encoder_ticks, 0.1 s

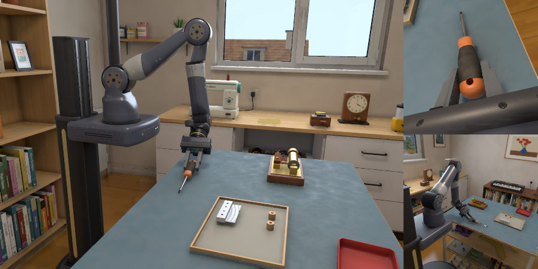R joints -12 65 107 -80 55 -9, 414 -107 27, 11 -80 -59, -99 -13 -1, 32. Torso joints 580. Base. Camera 779 -1085 422, -31 92 -26, 95 32 2
1908,2788,3261,1143,2676,1942,32,580,0,0,2048

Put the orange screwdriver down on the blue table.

1901,2815,3246,1142,2680,1955,28,580,0,0,2048
